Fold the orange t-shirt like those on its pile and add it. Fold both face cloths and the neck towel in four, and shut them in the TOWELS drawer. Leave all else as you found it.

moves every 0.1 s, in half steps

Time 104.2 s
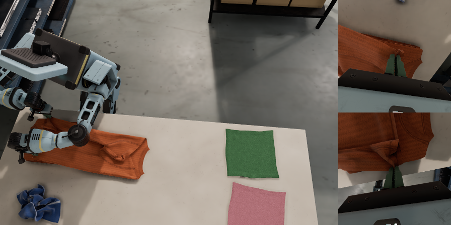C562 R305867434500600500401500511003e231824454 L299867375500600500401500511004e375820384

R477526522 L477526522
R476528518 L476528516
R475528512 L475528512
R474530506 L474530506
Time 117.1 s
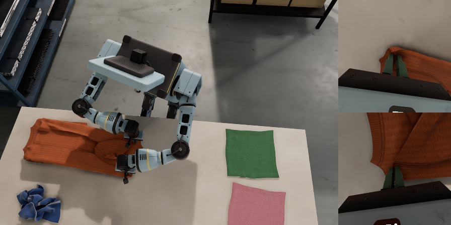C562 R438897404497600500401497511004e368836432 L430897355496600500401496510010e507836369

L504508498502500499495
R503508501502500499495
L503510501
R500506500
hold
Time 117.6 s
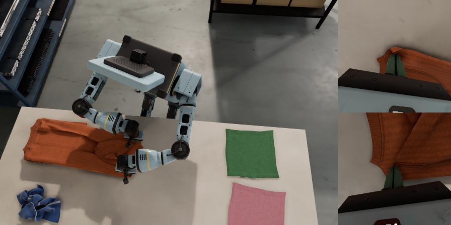C562 R438897404497600501401497511002e368836432 L430897354496600500401496510003e508836369

hold
L503508501
hold
hold
hold
L503510501
hold
hold
hold
R500508500
hold
L503508501
R500506500
L503510501
hold
hold
hold
hold
R500508500
L503508501
hold
R500506500 L503510501
hold
hold
hold
hold
hold
R500508500
L504508500
hold
R500506500 L503510501
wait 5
R500508500
hold
hold
R500506500
hold
hold
hold
hold
R500508500
L503508501
hold
hold
R500502500 L503504501
R498498501499500498500 L501500502501500497500
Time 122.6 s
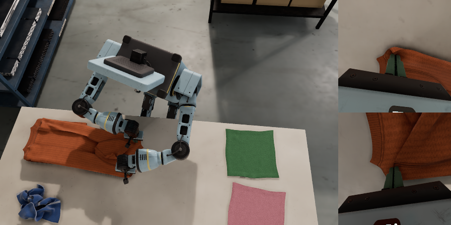C562 R438897404497600501401497510002e368836432 L430897355496600500401496510003e508837369

R496490502 L498492501
R495482503499500498500 L496484502500500496500
R493476503499500498500 L495476503
R493474503501500497500 L493474503498502496500
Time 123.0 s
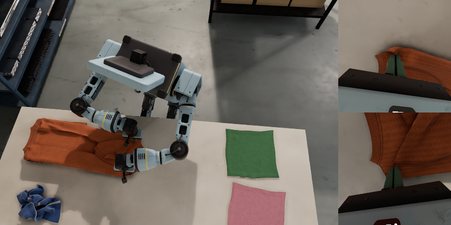C562 R437893405498600500401499511002e366834433 L429893355499600500401499510002e506835369

R495476503501500497500 L493476503
R495478503 L493478503501500497500
R496484500499500498500 L496482500
R498488501 L497488499
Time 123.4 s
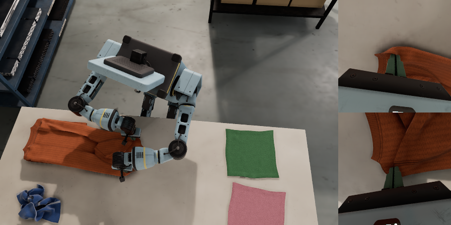C562 R436889405500600500401500510002e364832434 L428889355500600500401500511002e504832368

L498496501499500498500
hold
R498502501
hold
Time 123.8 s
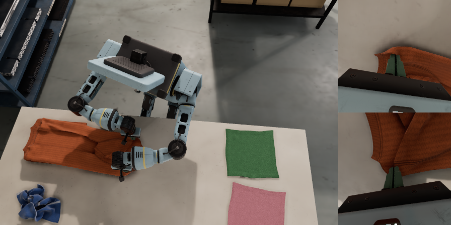C562 R436888406500600500401500510002e363831434 L427888356501600500401501511002e503832369

hold
R500500500
R502504499 L504506498
R505512497 L506514499
R511524495 L511522499
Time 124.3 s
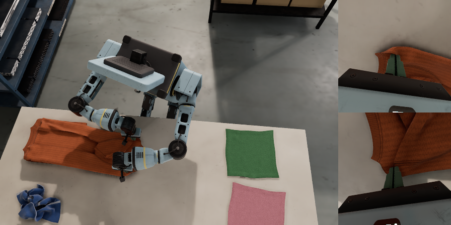C562 R436890405500600500401500510002e364832434 L428890355501600500401501511002e504833369

R514530493 L516528497
R513526494500500500510 L516526497500500500508
R510518497500500500508 L511518499
R506508499500500500519 L504508500500500500522
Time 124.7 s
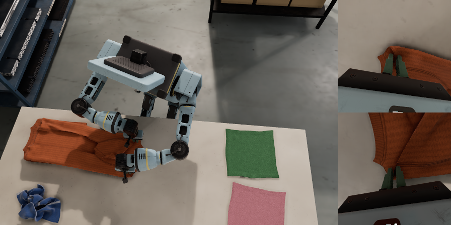C562 R439895404500600500401500510011e367835433 L431895355501600500401501511017e506835369

L502502499
R503492501500500500516 L503492496500500500509
R504480505 L506482495
R507470510500500500504 L507470492500500500504
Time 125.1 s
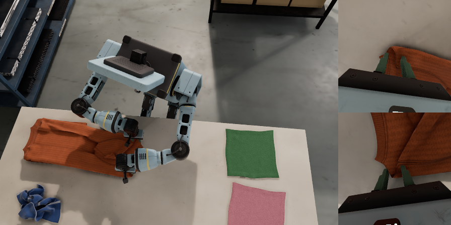C562 R440892405500600500401500511038e367834432 L432892354501600500401501511038e507835368

R507464514 L506464490e506476495
R506466513 L506464488
R504472509 L506472490
R505482506 L504482494
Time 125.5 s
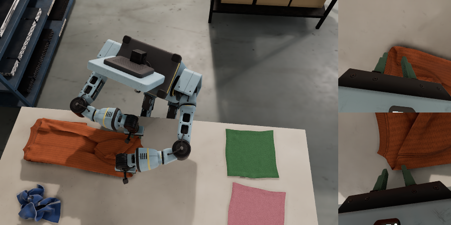C562 R441885407500600500401500510038e367831432 L433885352501600500401501510038e508830367

hold
R500498500
hold
hold
R501504502499500503500 L501504497501500502500
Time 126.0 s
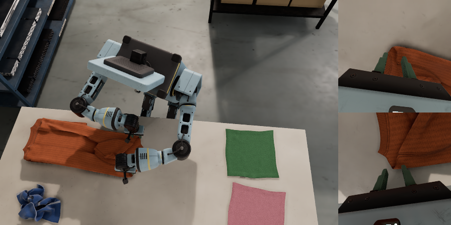C562 R441885408500600500401500510038e367830431 L433885352501600500401501511038e508830367

R504508503 L501508493500500504500
R507514505500500504500 L503514488501500506500
R507520505502500508497 L502520486500500509497
R504526505501500511500 L503526488501500511500
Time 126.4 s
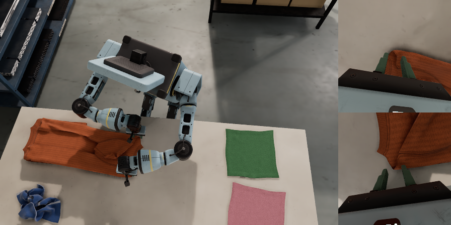C562 R442888409495600500401495510035e370831430 L434888349495600500401495511035e511832367

R504528505500500509500 L501528493501500511500
R502528504501500506500 L498526496
R501524502 L499524498
R500520500 L500520500
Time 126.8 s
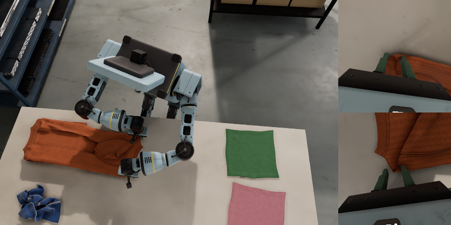C562 R443894409491600501401491510035e373833429 L434894348492600501401492510035e513836368

R500514500 L500514500
hold
hold
hold
R500502500 L500502500
